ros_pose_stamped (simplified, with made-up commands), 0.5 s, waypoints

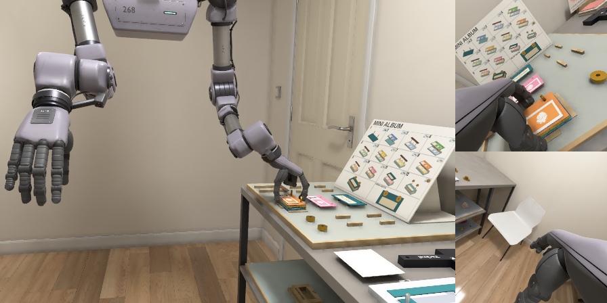R 606 -172 991, 0 0 -100, 100 0 0, 96, tips 15 -12 123, 26 105 124, 5 106 125, -16 106 122, -40 102 103. L 230 423 845, 0 2 -100, -2 -100 -2, 68, tips 15 -5 125, 24 -88 125, 5 -88 125, -11 -41 62, -27 -38 56. Base. Camera 1258 -31 1154, -96 23 -15, 23 97 3
right_pose: {position: {x: 0.6065, y: -0.1721, z: 0.9914}, orientation: {x: -0.707, y: -0.707, z: 0.000, w: 0.000}}
right_gripper: {position: 0.0960}
right_thumb: {thumb_x: 0.0150, thumb_y: -0.0120, thumb_z: 0.1231}
right_index: {index_x: 0.0259, index_y: 0.1054, index_z: 0.1244}
right_middle: {middle_x: 0.0050, middle_y: 0.1063, middle_z: 0.1253}
right_ring: {ring_x: -0.0161, ring_y: 0.1062, ring_z: 0.1217}
right_little: {little_x: -0.0397, little_y: 0.1020, little_z: 0.1032}
left_pose: {position: {x: 0.2304, y: 0.4234, z: 0.8452}, orientation: {x: -1.000, y: 0.009, z: -0.001, w: 0.008}}
left_gripper: {position: 0.0677}
left_thumb: {thumb_x: 0.0146, thumb_y: -0.0052, thumb_z: 0.1247}
left_index: {index_x: 0.0242, index_y: -0.0878, index_z: 0.1255}
left_middle: {middle_x: 0.0050, middle_y: -0.0880, middle_z: 0.1255}
left_ring: {ring_x: -0.0114, ring_y: -0.0407, ring_z: 0.0623}
left_little: {little_x: -0.0272, little_y: -0.0381, little_z: 0.0561}
base: {forward: 0.0000, left: 0.0000, turn_left: 0.000}

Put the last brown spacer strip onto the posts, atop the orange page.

left_pose: {position: {x: 0.2304, y: 0.4234, z: 0.8627}, orientation: {x: -1.000, y: 0.009, z: -0.001, w: 0.008}}
left_gripper: {position: 0.0681}
left_thumb: {thumb_x: 0.0147, thumb_y: -0.0041, thumb_z: 0.1246}
left_index: {index_x: 0.0238, index_y: -0.0875, index_z: 0.1254}
left_middle: {middle_x: 0.0050, middle_y: -0.0877, middle_z: 0.1255}
left_ring: {ring_x: -0.0113, ring_y: -0.0399, ring_z: 0.0662}
left_little: {little_x: -0.0272, little_y: -0.0371, little_z: 0.0591}
base: {forward: 0.0001, left: -0.0001, turn_left: 0.000}
